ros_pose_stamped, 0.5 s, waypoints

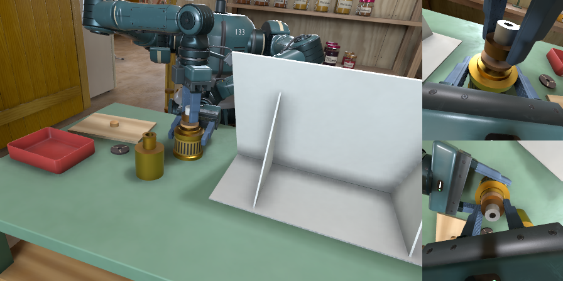R 515 -129 110, 0 -1 -100, 96 28 0, 40. L 522 -132 53, 90 -36 -24, -37 -93 0, 74. Base. Camera 1154 -183 364, -88 15 -45, 13 99 9
right_pose: {position: {x: 0.5152, y: -0.1292, z: 0.1105}, orientation: {x: 0.599, y: 0.801, z: -0.002, w: 0.004}}
right_gripper: {position: 0.0395}
left_pose: {position: {x: 0.5225, y: -0.1316, z: 0.0525}, orientation: {x: 0.774, y: -0.152, z: 0.604, w: 0.115}}
left_gripper: {position: 0.0743}
base: {forward: 0.0000, left: 0.0000, turn_left: 0.000}

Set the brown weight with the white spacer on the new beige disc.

right_pose: {position: {x: 0.5152, y: -0.1291, z: 0.1014}, orientation: {x: 0.599, y: 0.801, z: -0.002, w: 0.004}}
right_gripper: {position: 0.0356}
left_pose: {position: {x: 0.5225, y: -0.1316, z: 0.0535}, orientation: {x: 0.775, y: -0.151, z: 0.603, w: 0.116}}
left_gripper: {position: 0.0630}
